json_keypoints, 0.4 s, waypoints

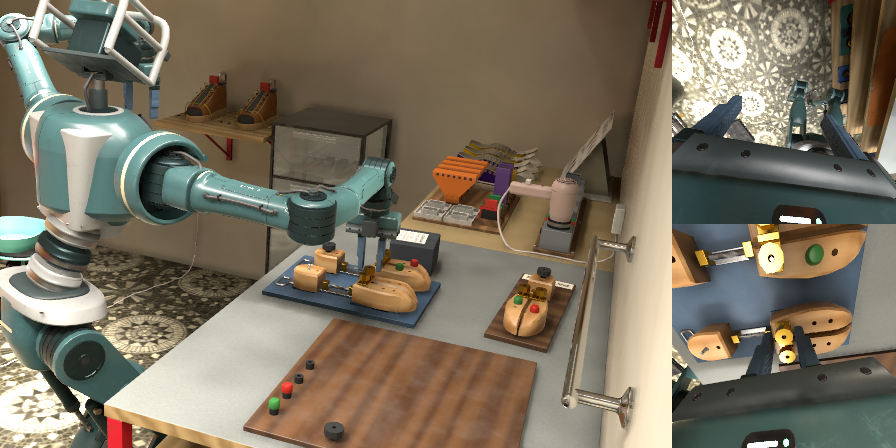R 445 -417 94, 0 0 -100, 51 -86 1, 30. L 301 288 316, 0 0 -100, 0 -100 0, 110. Base. Camera -756 -1481 728, 68 66 -32, 72 -69 7
{"right": {"points": [444.2, -416.3, 213.7, 432.1, -395.4, 93.6, 457.2, -438.2, 93.8]}, "left": {"points": [300.8, 288.4, 436.1, 300.8, 223.5, 316.1, 300.8, 353.5, 316.1]}, "base": [0.0, 0.0, 0.000]}

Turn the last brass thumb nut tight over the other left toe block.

{"right": {"points": [444.1, -416.4, 215.6, 420.0, -412.3, 95.6, 468.8, -421.1, 95.7]}, "left": {"points": [300.8, 288.5, 436.2, 300.8, 223.5, 316.2, 300.8, 353.5, 316.2]}}
